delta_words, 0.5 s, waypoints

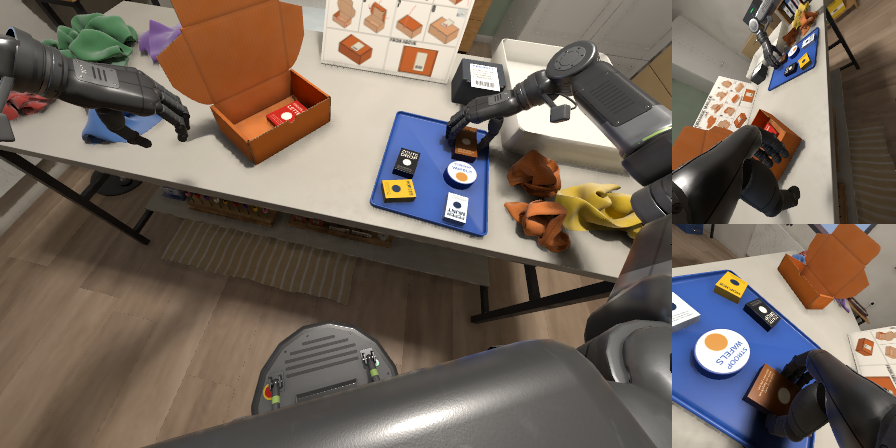R 352 443 484, 0 100 0, -96 0 26, 51, tips 16 13 124, 21 79 125, 4 80 125, -12 80 122, -27 77 109. L -294 314 337, -9 97 22, -92 0 -40, 42, tips 15 -18 124, 21 -75 125, 4 -75 125, -12 -75 121, -28 -77 109. Base. Camera 1246, 3 88 47, 100 -4 0

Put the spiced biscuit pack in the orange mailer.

R up 50 tipaway 0 close 16t500518497i500491499m500493499r500498500l500498500 L right 0t500500500i500500500m500501500r500500500l500500500 B500500500
